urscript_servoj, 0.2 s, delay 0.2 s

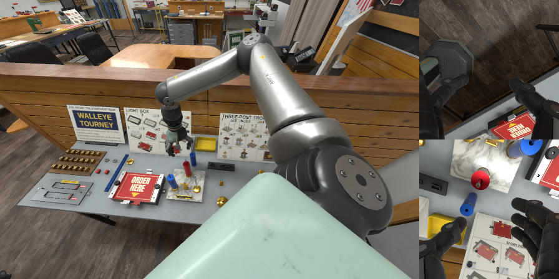R joints 108 35 -123 100 -64 11 86, 537 -206 226, -1 2 -100, 37 93 1, 61, tips 0 -40 145, 23 38 147, 0 38 147, -23 38 147. L joints 116 75 -128 115 -75 1 -49, 420 422 224, 0 0 -100, 100 4 0, 56, tips 0 37 145, 23 -95 136, 0 -36 147, -23 -95 136. Torso joints 908. Base. Camera 116 -49 782, 51 -42 -75, -63 -77 0
servoj([1.8783, 0.6028, -2.1476, 1.7501, -1.1206, 0.1889, 1.4999]) # right
rq_move(132) # right
set_thumb([0.000, -0.040, 0.145]) # right
set_index([0.023, 0.038, 0.147]) # right
set_middle([0.000, 0.038, 0.147]) # right
set_ring([-0.023, 0.038, 0.147]) # right
servoj([2.0187, 1.3040, -2.2276, 2.0082, -1.3177, 0.0107, -0.8636]) # left
rq_move(143) # left
set_thumb([0.000, 0.037, 0.145]) # left
set_index([0.023, -0.095, 0.136]) # left
set_middle([0.000, -0.036, 0.147]) # left
set_ring([-0.023, -0.095, 0.136]) # left
set_torso([0.908])
set_base([0.000, 0.000, 0.0000])

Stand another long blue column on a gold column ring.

servoj([1.7647, 0.6819, -2.1881, 1.6581, -1.0594, 0.1094, 1.3055]) # right
rq_move(134) # right
set_ring([-0.023, 0.039, 0.147]) # right
servoj([2.0184, 1.3034, -2.2279, 2.0064, -1.3174, 0.0110, -0.8645]) # left
rq_move(142) # left
set_index([0.023, -0.099, 0.132]) # left
set_middle([0.000, -0.035, 0.147]) # left
set_ring([-0.023, -0.099, 0.132]) # left
set_base([0.000, 0.000, 0.0001])
